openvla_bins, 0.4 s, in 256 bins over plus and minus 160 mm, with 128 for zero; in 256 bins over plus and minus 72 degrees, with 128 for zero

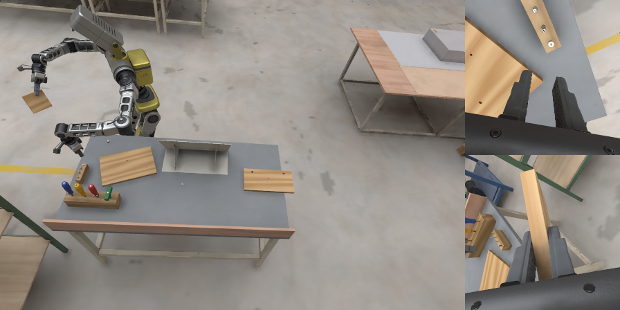R -1182 -366 1586, -11 99 3, -73 -10 67, 15. L -872 -10 1498, -8 54 84, -77 -56 29, 26. Base. Camera 1437, 10 -60 -79

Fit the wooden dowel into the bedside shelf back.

128 128 128 128 128 128 2 124 155 117 127 97 86 60 128 128 128
